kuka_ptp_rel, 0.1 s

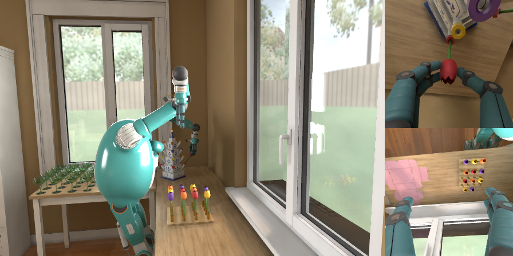R joints 127 9 78 101 55 116 -7, 288 -418 556, 0 0 -100, 0 100 0, 126, tips 0 -75 146, 12 74 147, -12 74 147. L joints 100 81 -121 71 -66 73 102, 433 558 208, -16 11 -98, -20 97 14, 23, tips 0 21 145, 12 -20 146, -12 -18 146. Torso joints 487. Base. Camera 217 -1606 656, 10 99 -10, 99 -11 -2

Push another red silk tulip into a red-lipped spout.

L: PTP_REL {A1 0.22, A2 0.01, A3 0.06, A4 -0.02, A5 -0.02, A6 0.27, A7 0.04}
L: GRIP(9.8)
L: SET_thumb({thumb_x 0.0, thumb_y 12.0, thumb_z 3.0})
L: SET_index({index_x 0.0, index_y -12.0, index_z 3.0})
L: SET_middle({middle_x 0.0, middle_y -8.0, middle_z 2.0})
